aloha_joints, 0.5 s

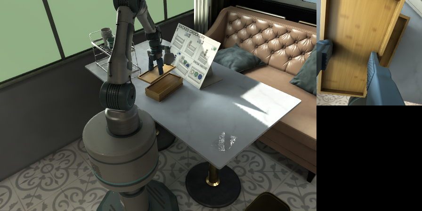R joints -35 30 110 -10 42 -147, 459 260 866, 4 -11 -99, 16 -98 12, 70. Torso joints 120. Base. Camera -378 -877 1717, 45 65 -62, 78 -62 -7
[-0.603, 0.524, 1.928, -0.177, 0.728, -2.562, 0.78, 0.120, 0.000, 0.000, 0.000]

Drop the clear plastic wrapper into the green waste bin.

[-0.488, 0.506, 2.000, -0.186, 0.679, -2.684, 0.85, 0.120, 0.000, 0.000, 0.000]
